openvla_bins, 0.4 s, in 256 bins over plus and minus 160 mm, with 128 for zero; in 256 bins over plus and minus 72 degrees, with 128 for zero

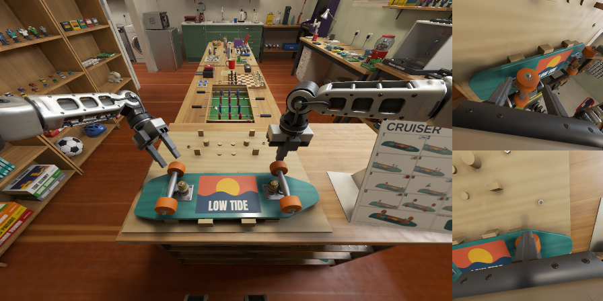R 176 25 496, 0 71 71, 100 0 1, 0. L -183 28 485, 56 82 14, 77 -45 -46, 63. Base. Head 0 45. Camera 472, 0 -71 -71

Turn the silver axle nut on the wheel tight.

117 130 130 128 128 128 0 128 128 128 128 128 128 145 128 128 128 128 128
